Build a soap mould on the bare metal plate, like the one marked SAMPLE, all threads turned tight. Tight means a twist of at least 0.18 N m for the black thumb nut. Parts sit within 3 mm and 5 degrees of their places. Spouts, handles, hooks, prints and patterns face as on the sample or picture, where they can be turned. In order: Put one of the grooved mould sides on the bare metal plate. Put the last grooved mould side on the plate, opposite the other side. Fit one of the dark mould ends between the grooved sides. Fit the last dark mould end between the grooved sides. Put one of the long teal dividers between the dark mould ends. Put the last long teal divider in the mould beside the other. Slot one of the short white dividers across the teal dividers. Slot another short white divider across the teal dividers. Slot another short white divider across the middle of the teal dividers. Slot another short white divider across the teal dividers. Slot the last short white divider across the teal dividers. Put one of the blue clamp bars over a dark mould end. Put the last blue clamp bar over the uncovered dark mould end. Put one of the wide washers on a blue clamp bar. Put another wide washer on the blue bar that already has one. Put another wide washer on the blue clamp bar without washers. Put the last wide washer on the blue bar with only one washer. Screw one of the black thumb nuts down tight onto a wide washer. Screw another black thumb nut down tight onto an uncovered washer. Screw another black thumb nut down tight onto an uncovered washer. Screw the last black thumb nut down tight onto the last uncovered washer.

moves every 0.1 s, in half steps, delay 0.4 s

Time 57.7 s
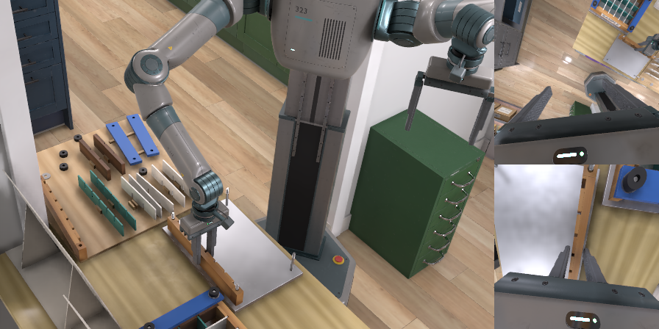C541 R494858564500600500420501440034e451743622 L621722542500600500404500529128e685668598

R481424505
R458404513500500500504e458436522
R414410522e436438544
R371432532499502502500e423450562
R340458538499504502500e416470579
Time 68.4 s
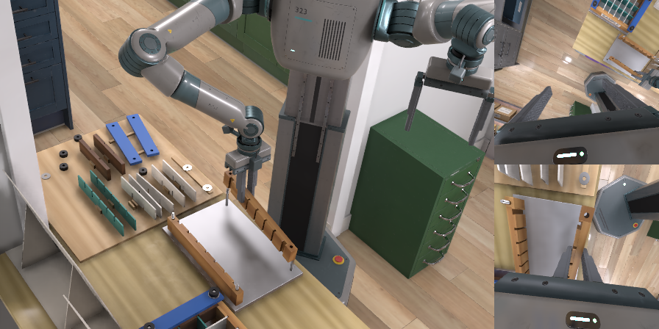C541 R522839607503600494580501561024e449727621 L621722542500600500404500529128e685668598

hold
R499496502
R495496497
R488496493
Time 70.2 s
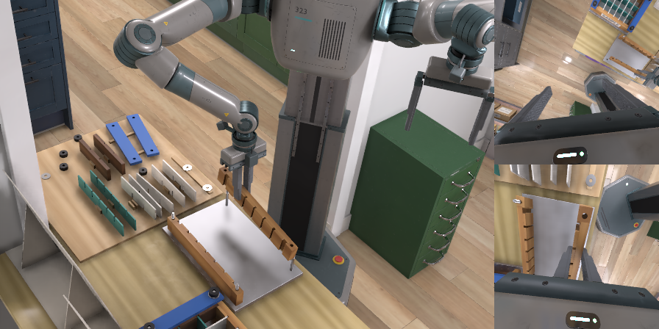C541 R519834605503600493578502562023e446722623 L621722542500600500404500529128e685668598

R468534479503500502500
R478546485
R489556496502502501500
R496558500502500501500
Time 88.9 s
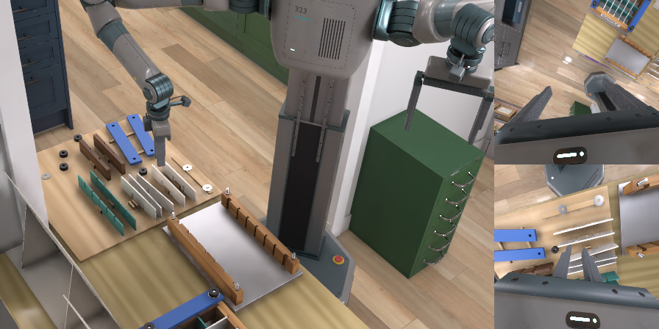C541 R454839646501600501521500402027e407731701 L621722542500600500404500529128e685668598

R371520590502600501500
R376526584502594501500e522490575
R404534567499572502500e516496548
R434538547499546502500e506504517
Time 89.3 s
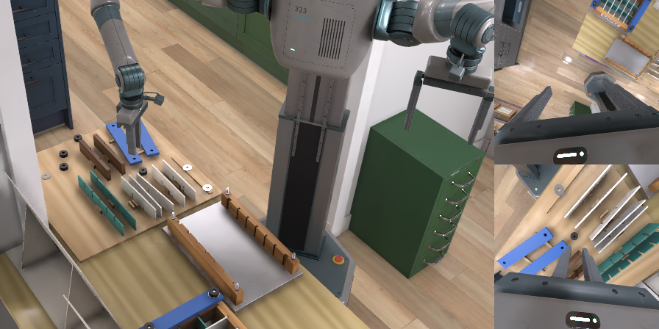C541 R433841660501600500466500406027e409728726 L621722542500600500404500529128e684668598

R465530526499524502500
hold
hold
hold
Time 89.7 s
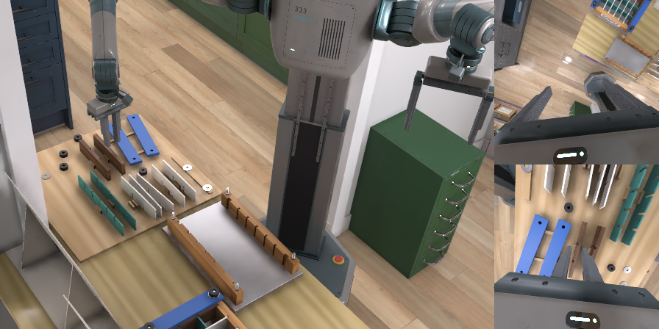C541 R414845672501600500426501433027e412726740 L621722542500600500404500529128e684668598

hold
hold
hold
hold
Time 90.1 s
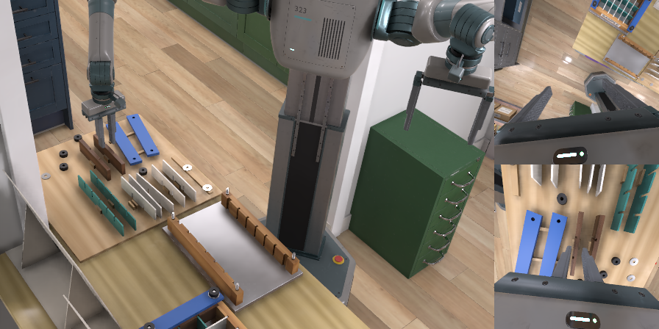C541 R411849674501600500421500438027e413727740 L621722542500600500404500529128e684668597

R504498500
hold
hold
R504496500
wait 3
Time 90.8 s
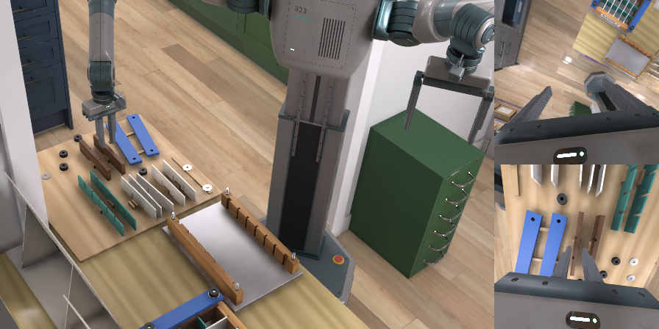C541 R411849674500600500422500438027e413727740 L621722542500600500404500529128e684668598

R503512502
R504526500
R506544501
R503550502
R503546502
R502536501
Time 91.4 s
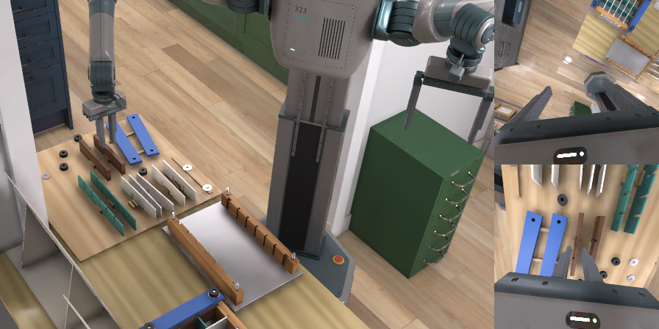C541 R411849674500600499422500438027e412727740 L621722542500600500404500529128e684668598

R502522501
hold
R503504502
hold
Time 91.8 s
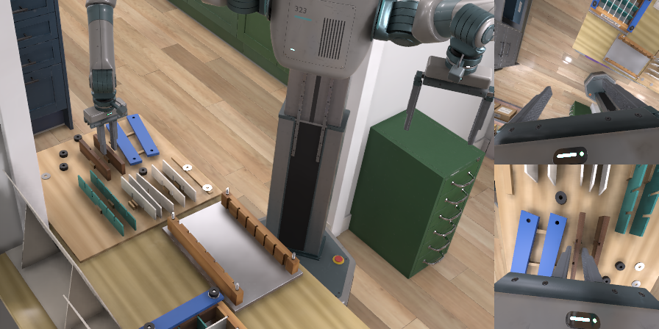C541 R412855674500600500422500438027e411728734 L621722542500600500404500529128e684668598

hold
R502498501502500501473
hold
hold
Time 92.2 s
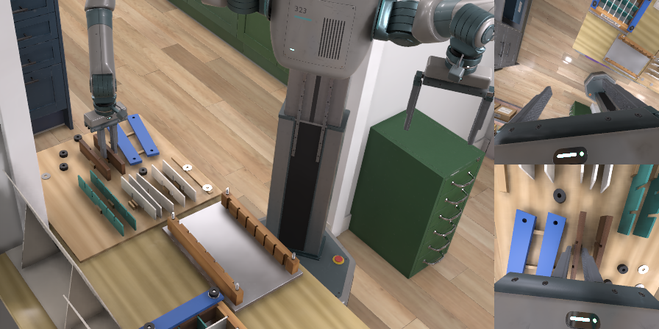C541 R412859674500600500422500438027e410729732 L621722542500600500404500529128e684668598

hold
hold
hold
R502478501
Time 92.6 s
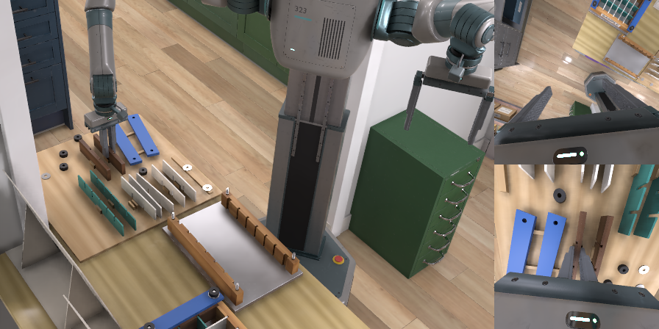C541 R412860674500600500422500438013e410729731 L621722542500600500404500529128e684668598

R502456501
R504414500500498500500
R514384492500496500500
R542380462498484499500
R577396429500470500500
R608428396500458500500
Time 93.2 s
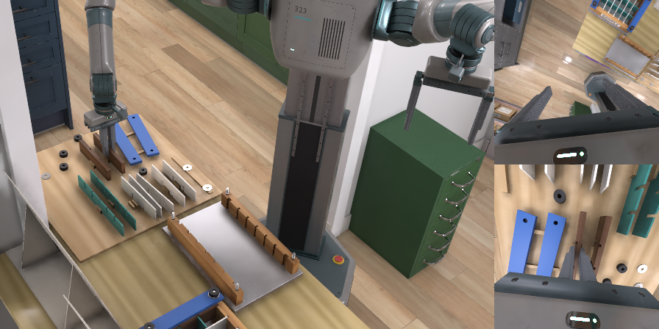C541 R412857674500600500422500438011e410728733 L621722542500600500404500529128e684668598

R623454377500454500500
R630474369501452498500
R634482369500452500500
R635486372500452500500
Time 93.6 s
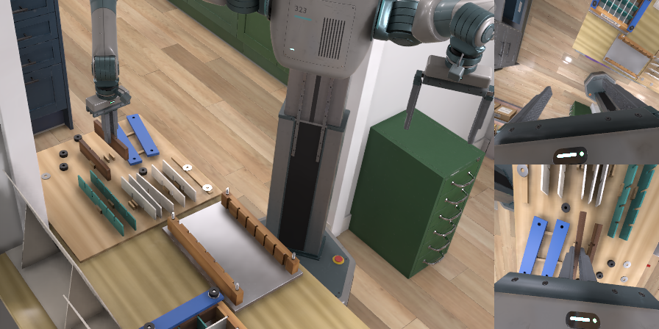C541 R415842671500600500424500435011e413726740 L621721543500600500404500529128e684668598

R637486373498454499500
R635488372498454499500
R636490370498454499500
R635492368500452500500
